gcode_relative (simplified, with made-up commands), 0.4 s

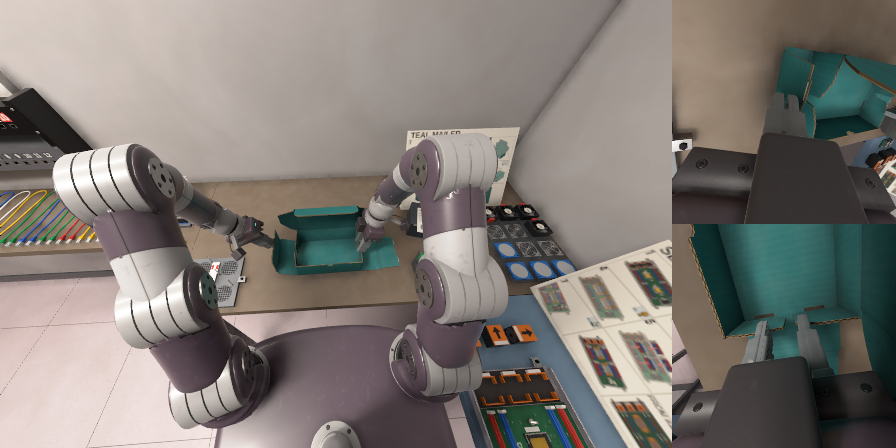R 414 -124 918, -3 24 -97, 100 0 -3, 30. L 431 178 937, 15 -46 -88, 2 -88 47, 3. Base. Head -5 52. Camera 15 -5 1546, 61 -5 -79, -9 -100 0

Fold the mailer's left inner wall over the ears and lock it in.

T1 G91 G1 X-0.1 Y-0.3 Z0.0 A0.0 B0.0 C0.0 S30.9
T2 G91 G1 X1.1 Y-29.8 Z1.4 A-0.3 B-1.0 C0.8 S57.8
